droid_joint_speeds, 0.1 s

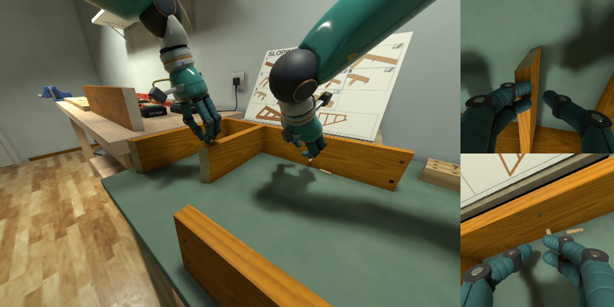R joints 115 40 -120 100 -122 73 66, 583 -197 77, 56 -44 -70, -77 -58 -26, 13, tips 0 -16 145, 12 15 147, -12 14 146. L joints 110 48 -98 84 -71 57 105, 557 61 118, 10 -25 -96, 64 76 -13, 13, tips 0 16 145, 12 -15 146, -12 -14 147. Torso joints 457. Base. Head 0 25. Camera 197 0 235, 91 0 -42, 0 -100 0

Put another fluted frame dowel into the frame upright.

[0.01, 0.03, 0.00, -0.01, 0.01, -0.02, -0.04, 0.90, 0.000, 0.000, 0.000, 0.000, 0.000, 0.000, 0.000, 0.000, 0.000, 0.00, 0.00, 0.00, 0.00, 0.00, 0.00, 0.00, 0.85, 0.000, 0.000, 0.000, 0.000, 0.000, 0.000, 0.000, 0.000, 0.000, 0.000, 0.000, 0.000, 0.00, 0.00, 0.00]
